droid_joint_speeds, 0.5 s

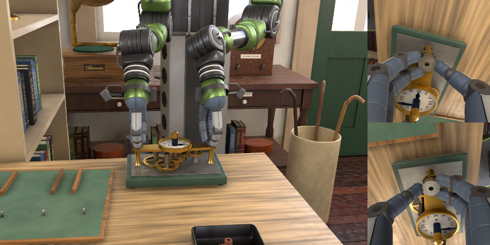R joints 24 -16 110 6 -54 171, 402 -355 94, 0 0 -100, -96 28 0, 16, tips 0 -16 144, 12 18 146, -12 17 146. L joints -53 17 73 -31 -65 -125, 444 -180 95, -1 0 -100, 100 -9 -1, 15, tips 0 16 145, 12 -19 147, -12 -13 146. Torso joints 817. Base. Camera 1266 -558 441, -89 33 -32, 34 94 2

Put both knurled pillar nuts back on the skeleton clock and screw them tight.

[0.00, 0.01, -0.01, 0.00, 0.00, 0.00, 0.99, 0.000, -0.002, 0.000, 0.000, 0.003, 0.002, 0.000, 0.003, 0.000, 0.08, -0.05, 0.06, 0.48, 0.20, -0.81, 0.99, 0.000, 0.000, 0.000, 0.000, 0.000, 0.000, 0.000, 0.001, 0.000, 0.000, 0.000, 0.000, 0.000]
